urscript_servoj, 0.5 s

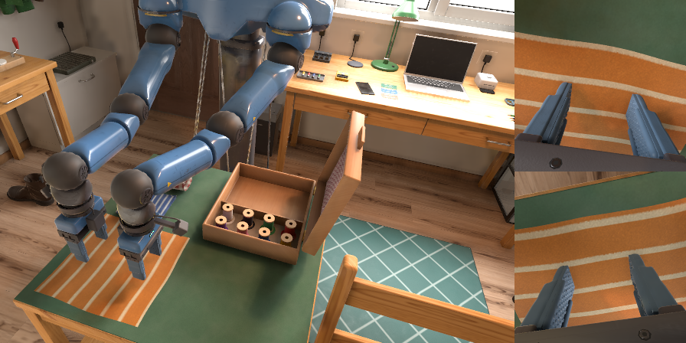R joints -12 69 34 -1 -103 -79, 726 -93 813, 0 0 -100, -100 -1 0, 60. L joints -13 69 32 1 -102 -77, 725 52 812, 0 0 -100, 100 0 0, 60. Torso joints 429. Base. Camera 1122 377 1465, -77 -17 -62, -28 96 8
servoj([-0.2085, 1.2031, 0.5849, -0.0133, -1.8006, -1.3706]) # right
rq_move(92) # right
servoj([-0.2217, 1.2115, 0.5564, 0.0190, -1.7771, -1.3434]) # left
rq_move(92) # left
set_torso([0.429])
set_base([0.000, 0.000, 0.0000])

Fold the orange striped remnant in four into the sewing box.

servoj([-0.2093, 1.1946, 0.5488, -0.0131, -1.7552, -1.3690]) # right
servoj([-0.2232, 1.2281, 0.4702, 0.0185, -1.7068, -1.3433]) # left
